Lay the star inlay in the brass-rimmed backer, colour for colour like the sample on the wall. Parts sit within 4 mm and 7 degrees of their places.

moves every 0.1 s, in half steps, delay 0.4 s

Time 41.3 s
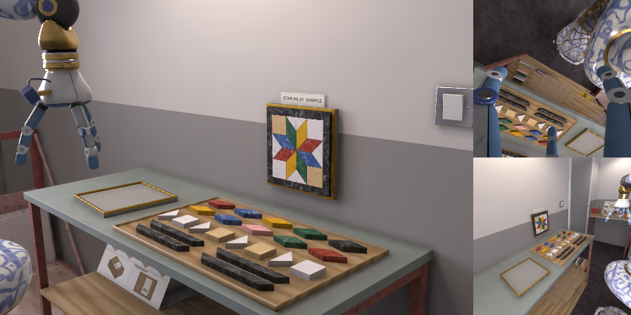C512 R424546474499600499431500573142t500418647i571541647m429541647e344475478

hold
B503499500
B510495500
B519491500
B527487500
B534484500
B540481500
B543480500
B543480500
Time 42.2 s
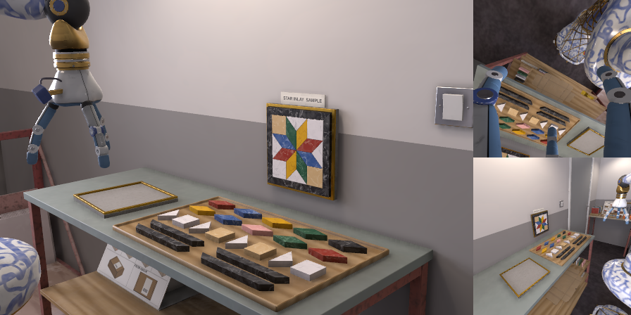C512 R430546476499600500431500573142t500418647i571541647m429541647e348475480

B541481500
B537482500
B532485500
B525489500
B516493500
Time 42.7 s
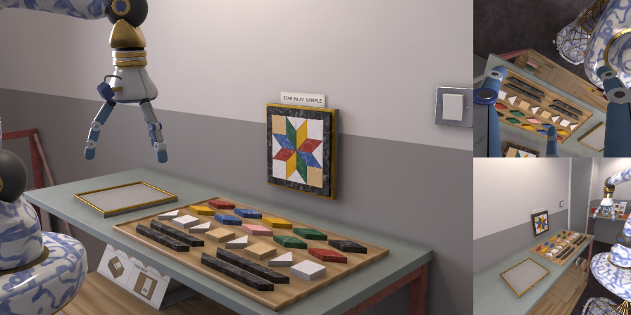C512 R456546484499600500431500573142t500418647i571541647m429541647e376475489

hold
hold
hold
hold
hold
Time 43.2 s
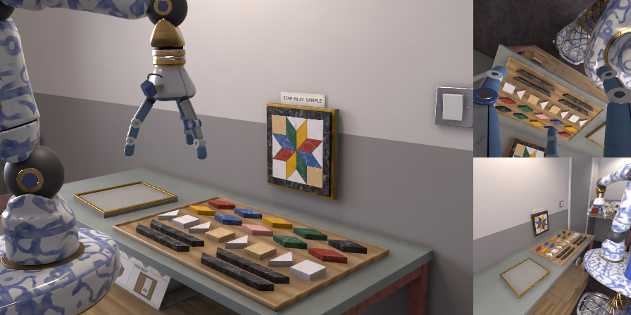C512 R468546488499600499431500573142t500418647i571541647m429541647e388475493

hold
hold
hold
R513502505500506500500t500505500i495497500m505497500
R528506513500514500500t500511500i491495500m509495500
R541514520500518500500t500511500i490494500m510494500
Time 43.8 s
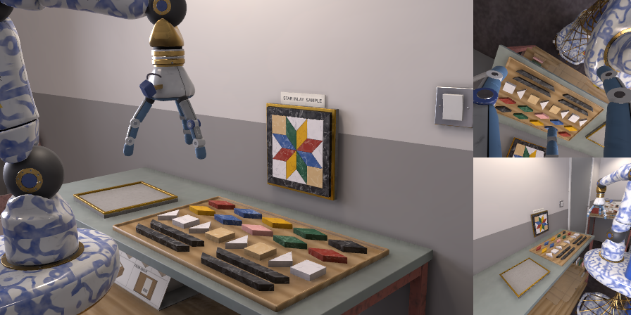C512 R468546488499600500431500573142t500418647i571541647m429541647e387475493

R548522522500522500500t500509499i491495499m509495499
R552526522500524498500t500507500i491495500m509495500
R552530524500526498500t500505500i490494500m510495500
R550532524500526498500t500506500i490494500m510494500
R550532524500524500500t500507500i490494500m510494500
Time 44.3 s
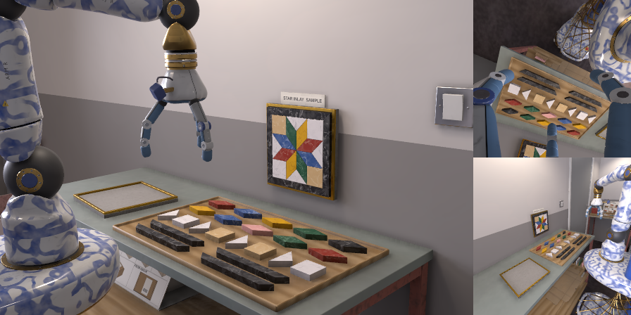C512 R476549492499600499442500581121t500431647i559534647m441534647e396475495

R552532524500524498500t500508500i490494500m510494500
R552536524500524498500t500508500i490494500m510494500
R550536522500524498500t500508500i490494500m510494500
R550536522502524499500t500508500i490494500m510494500
R550538524502524499500t500508500i495498500m504497500
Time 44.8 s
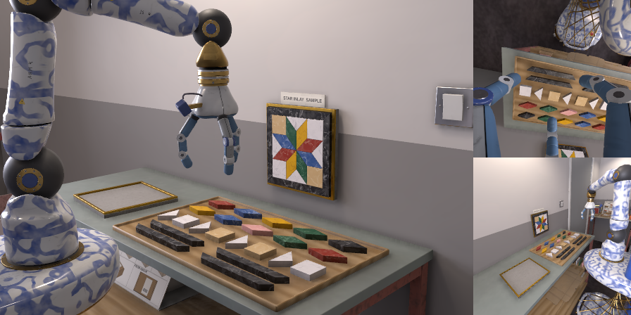C512 R490557499499600499463500593092t500441647i544526647m456526647e412476498

R552540522500526498500t500511500i496498500m504498500
R552540522500526498500t500512500
R550540524500524498500t500503500i494496499m506497499
R550542524500524498500t500511497i483490494m518490494
R550542524500524500500t500503499i498498499m503498499
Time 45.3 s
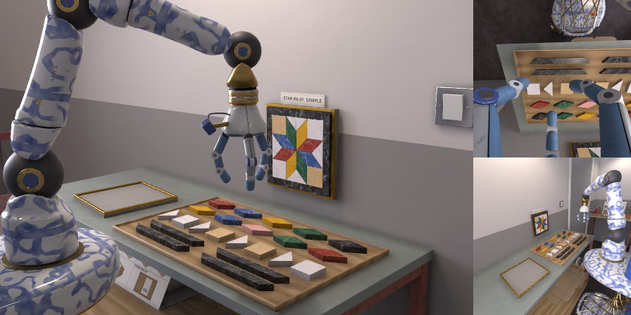C512 R504568505499600500486500599066t500455647i533519647m466519647e428480503

R552544522500524500500t500502500i505503501m495503501
R552546522500524498500
R550546524500524498500t500499501
R550546524500524498500
R550548522500524498500
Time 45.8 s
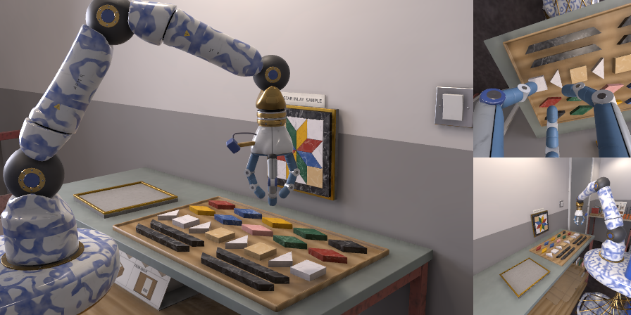C512 R518580512499600500510500600048t500465646i526515645m474515645e443488508

R550548522500526498500
R550550524500526498500
R550552524500524498500
R550554524500524498500
R550556524500524498500
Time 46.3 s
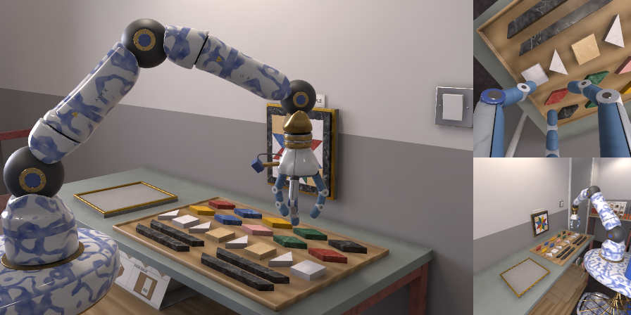C512 R532593518499600500533501594056t500464647i531518646m469518646e457501514

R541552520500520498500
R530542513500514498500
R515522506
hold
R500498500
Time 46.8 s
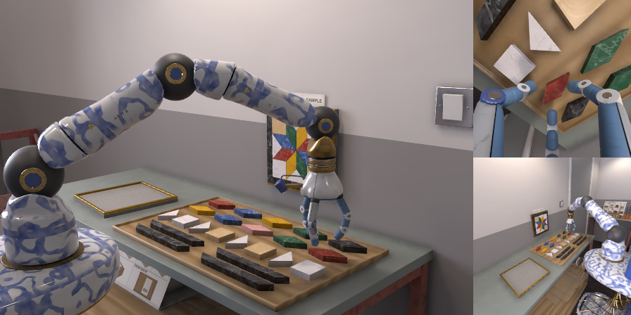C512 R545608524499600499553501585056t500464647i531518646m469518646e469518518

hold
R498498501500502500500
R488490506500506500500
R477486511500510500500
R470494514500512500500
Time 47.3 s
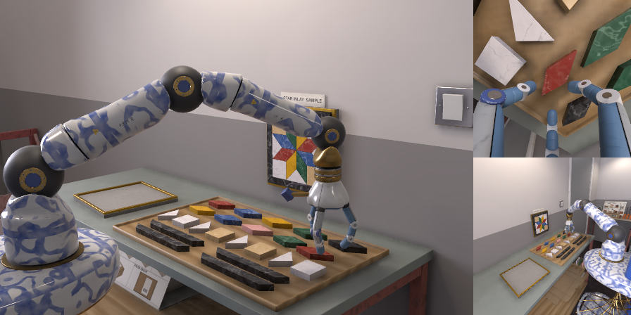C512 R548611525500600499555500583056t500464647i531518646m469518646e471521518

R473504512500510500500
R484506507500506500500
hold
hold
R505506497500500502500
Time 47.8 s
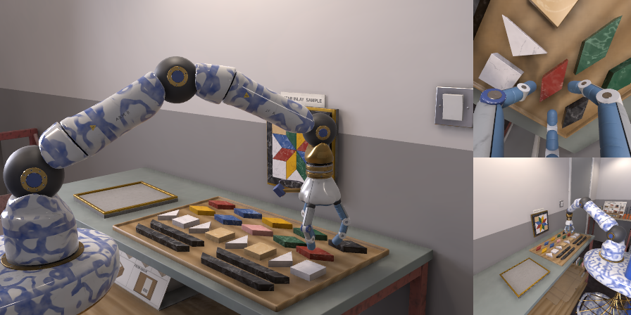C512 R542610528501600499562500578056t500464647i531518646m469518646e467515521

R507512496
R505518495
R500520498
R500520500
R500518500
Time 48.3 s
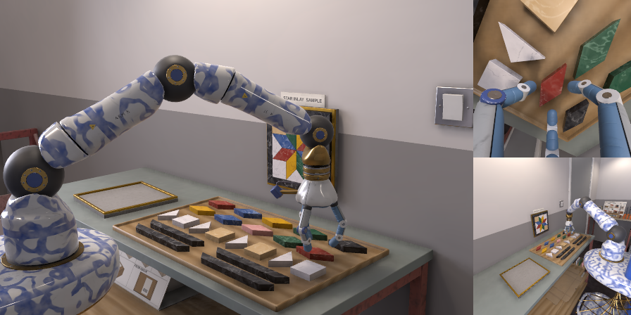C512 R542611527500600499563501578056t500464647i531518646m469518646e468517521

R500510500
hold
hold
Rt500503500i499499501m502499500
Rt500505500i497498500m504498500
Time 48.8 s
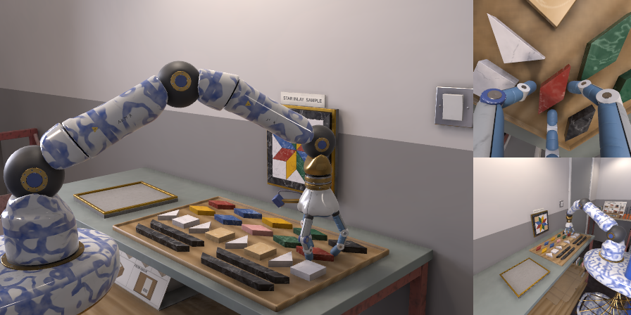C512 R542616527500600499563501578055t500464647i530518646m469518646e469519521

Rt500505500i497498500
Rt500505500i496497500m504498500
Rt500505500i496498500m504498500
Rt500505500i496498500m504498500
Rt500499500i501500500m504498500
Rt500499500m503498501
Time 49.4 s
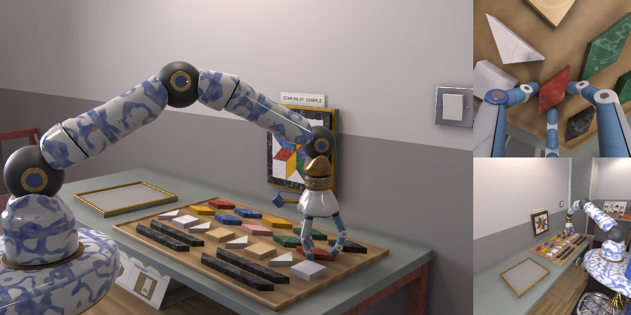C512 R542616527500600499563501578048t500469647i528516646m472516646e469519521

Rm503497500
Rm504497500
Rm502498500
Rt500505498i495497498m504498498
Rt500509497i491495497m507496496
Rt500511496i488493496m510494495
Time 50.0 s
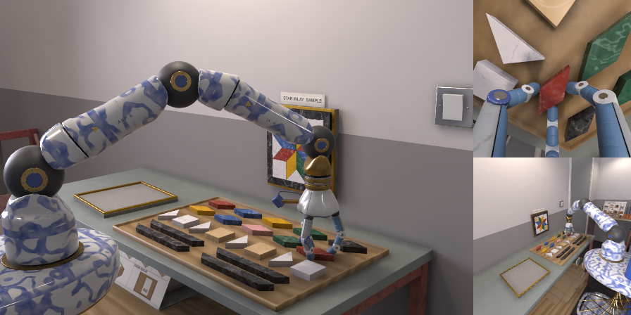C512 R542616527500600499563501578042t500470647i527516647m478513647e469519521

hold
R500494500t500509497i491492497m507495497
R500488500
R500480500i492492497
R500472500
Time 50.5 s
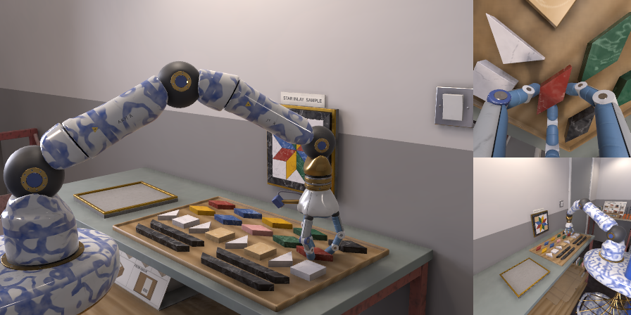C512 R542616527500600499563501578037t500472646i525516646m481511645e469519521

R500464500
R500460500i493491496m506494497
R500472500
hold
hold
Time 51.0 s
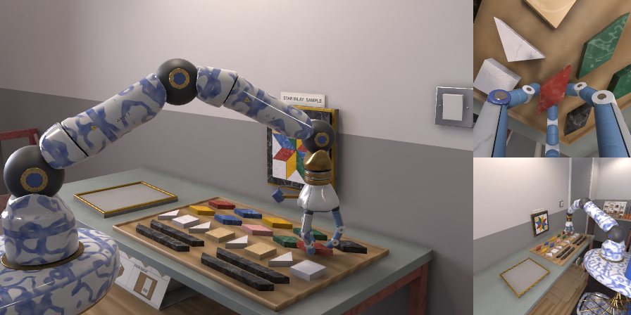C512 R542611527500600499563501578037t500472646i524516646m482511645e468516520

hold
R479496518
R457492541500498500500
R436492561
R426494571500498500500i493490497m505494498
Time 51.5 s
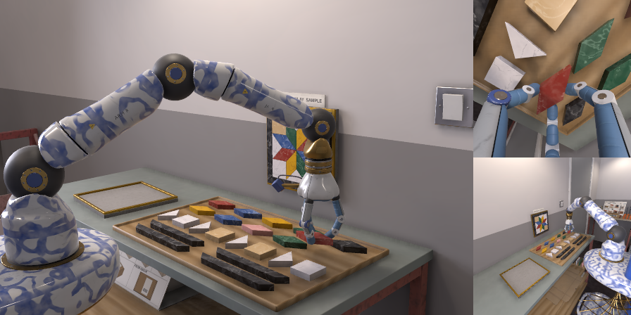C512 R542607527500600499563501578037t500472646i525515646m482511645e467515520

R423494574500496502500
R421494576500496502500
R421496576500496500500e448472537
R421498576
R420498578501496502500
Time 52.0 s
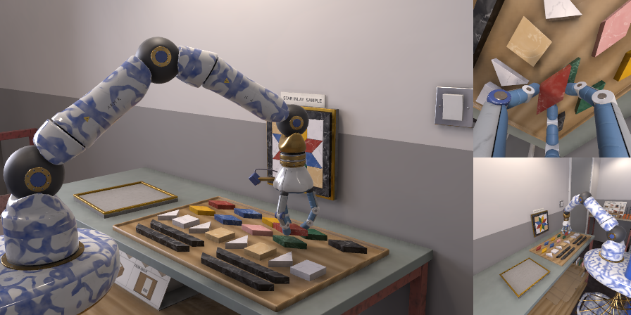C512 R525605543500600499561501579037t500471646i525514646m482511646e455505528

R423498576501496502500
R423498576
R423498576500496500500
R421500576i493491496m503494498
R421500576502496500500
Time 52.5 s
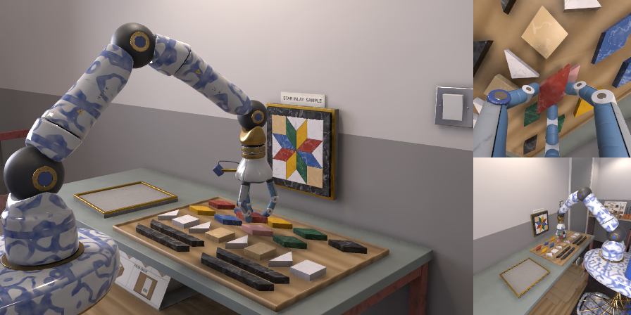C512 R504605564500600499558500581037t500471647i525514646m482511646e442498536

R421500576
R421500576500496502500
R421502576500496502500
R421502576502496500500
R421500576502496500500
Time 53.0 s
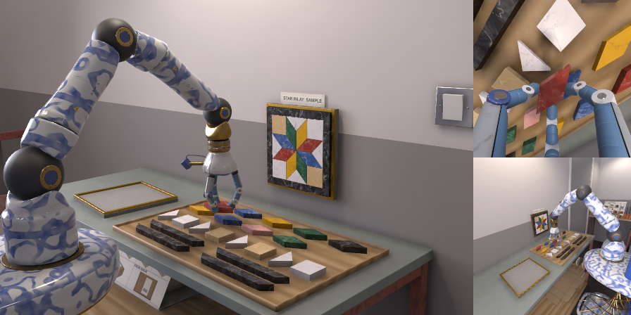C512 R484605583501600500556500583037t500471647i525514646m482510646e432496541

R423502576
R423504576502496500500e461518536
R421504576
R421502574500496500500
R421504576
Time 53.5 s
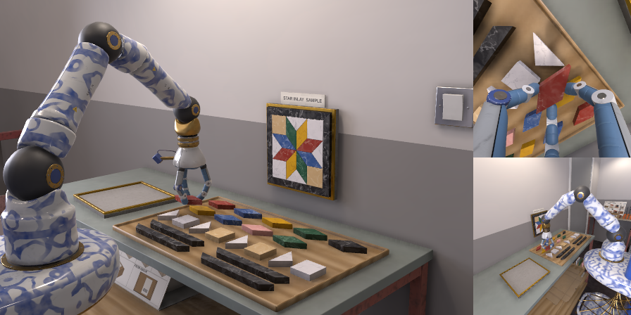C512 R460606606501600500553500585037t500471647i525514646m482510646e421498551

R421506576502496500500
R421506574502496500500
R421506574502496500500
R424508573502496500500
R434508561
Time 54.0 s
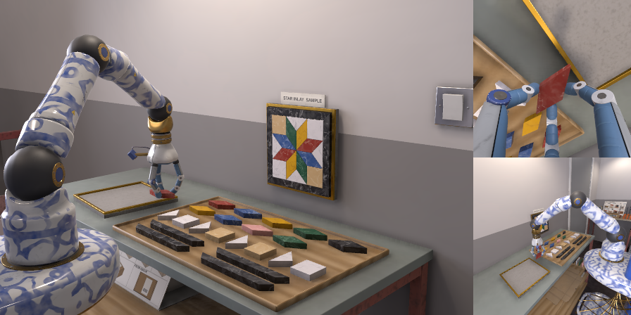C512 R438607627501600500550500587037t500471647i525514646m482510646e410506561

R453506544502498500500i494491497m502494498
R476504523
hold
R500498500
hold
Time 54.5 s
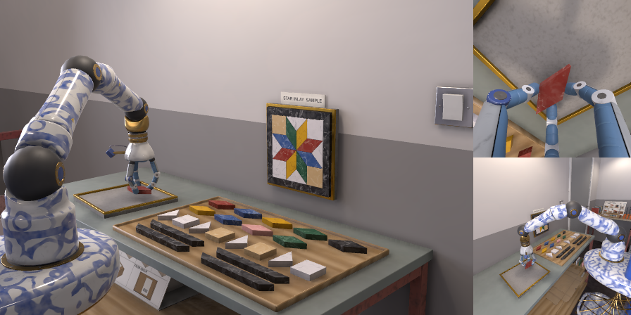C512 R420609645501600500548499588037t500471647i525514646m481510646e403517571

R500500498
R502500492500498502500
R503502488498498501500
R502510490
R501518496
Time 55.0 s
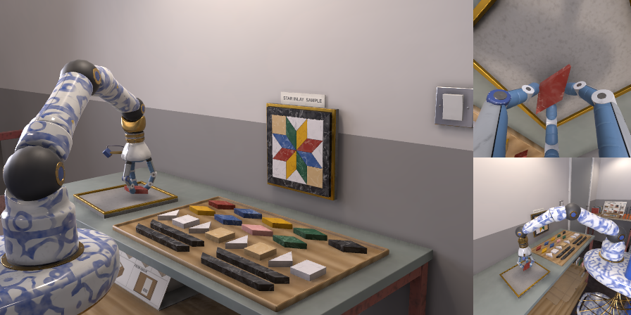C512 R419609646501600501548499588037t500471647i525514646m481510646e403518571

R500520500
R500516500
R500510498
R500506498
hold
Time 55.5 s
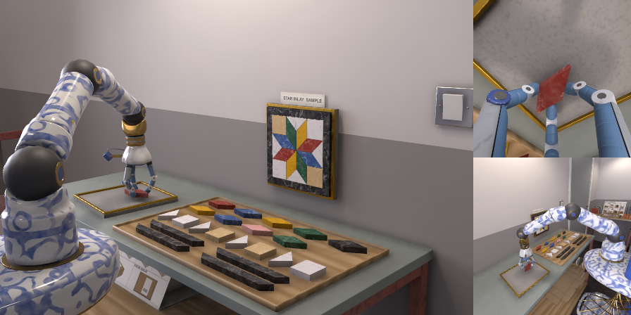C512 R419613644500600500547500588037t500471647i525514646m481510646e403518571

hold
hold
Rt500506498i497496499m501497499
Rt500500499i499500500m501500500
Rt500499500i501500500m499500500
Rt500499500i502500500m498501500
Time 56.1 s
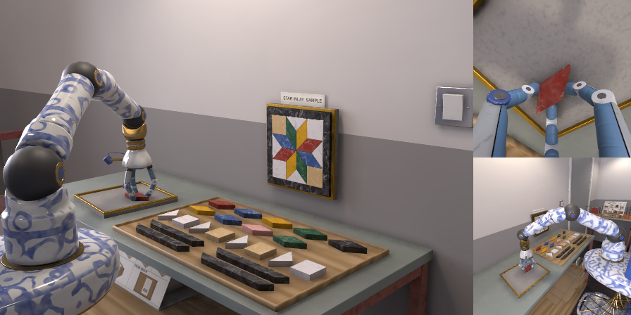C512 R419615644500600500547500588037t500471647i525514646m481510646e403519571

R500492500
R500482500
R500468500
R500456500m498501500
R514458491t500495500i504503500m491506500
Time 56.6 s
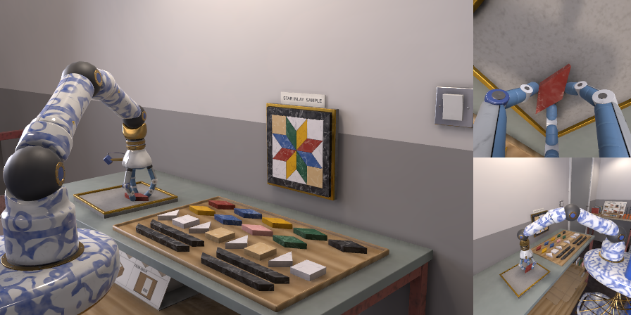C512 R419614644500600500547500588041t500468647i527515646m479511646e403519571

R539474472m490506500
R566488454498502500500
R586492440498504500500t500499500m496503501
R598494433500506500500
R601496429500506500500
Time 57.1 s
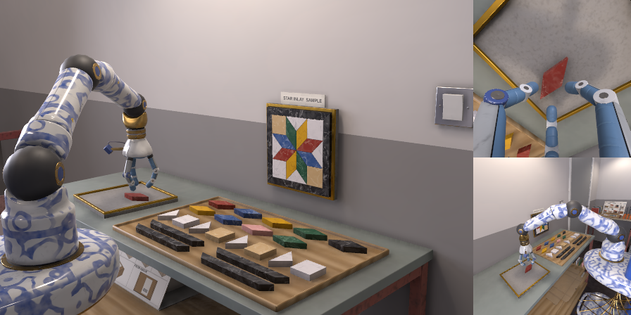C512 R423605641500600500547500588051t500465647i530516646m473515646e405513568

R601496429e539478472
R600498431498504500500e539484474
R600500431498506500500e543488475
R603500430500506500500e545492476
R601500429500504500500
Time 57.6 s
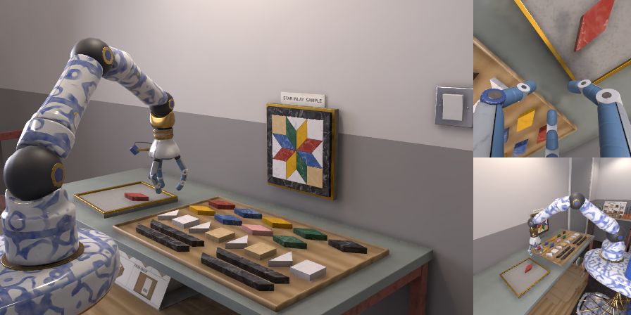C512 R449604623500600500550500586056t500464647i531517646m468518647e416504559

R600502431498504500500
R600502431498504500500
R600504431500504500500
R601504429500504498500
R601506429500506498500
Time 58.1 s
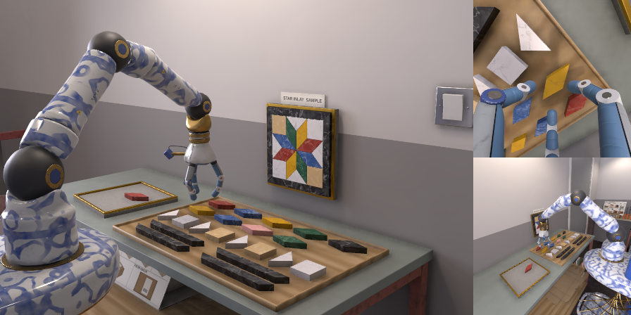C512 R477604604499600499554501584056t500464647i531517646m468518647e429503552

R600506431
R598508431498504500500
R598508431498506500500
R600508431
R601510429500504498500
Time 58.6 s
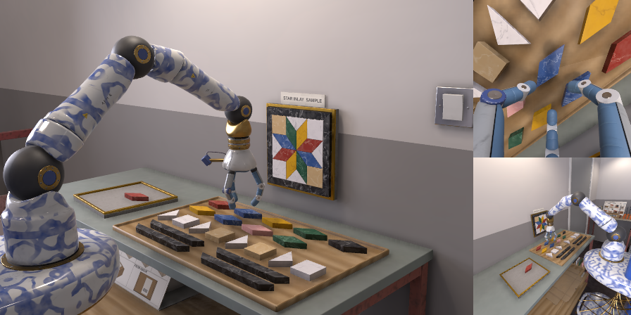C512 R504605585499600500558501582056t500464647i531517646m468518647e444507545

R600512431500506498500
R588512438
R571514451500502498500
R545510467500502498500
R518504486
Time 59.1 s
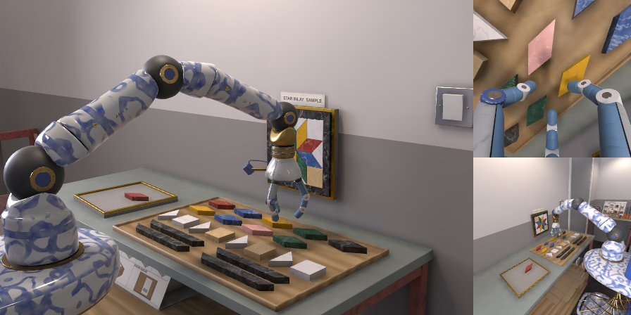C512 R532608566499600499562502579056t500464647i531517646m468518647e461520537

hold
R500500502
hold
R500508502
R501522502
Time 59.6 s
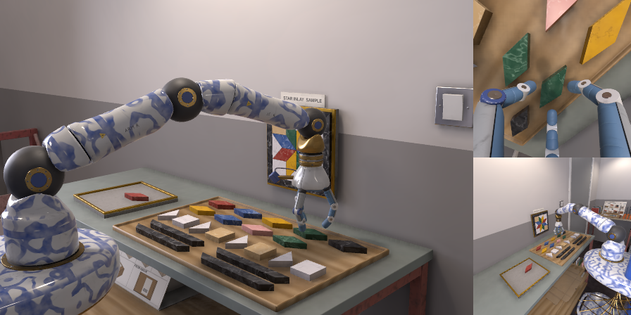C512 R543610558499600499563501578056t500464647i531517646m468518647e468528533

R501528502
R502524500
R500514500
hold
R500500500
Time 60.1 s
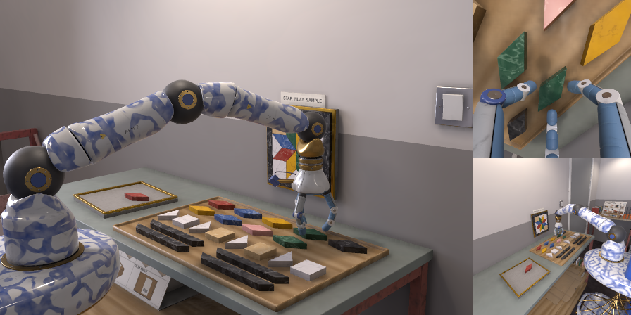C512 R543614559499600499563501578056t500464647i531517646m468518647e469530534

Rt500503500i498499500m503498500
Rt500505500i496498500m505497500
Rt500505500m505497500
Rt500505500i496498500m505497500
Rt500505500i496498500m505497500
Rt500503500i496498500m505497500
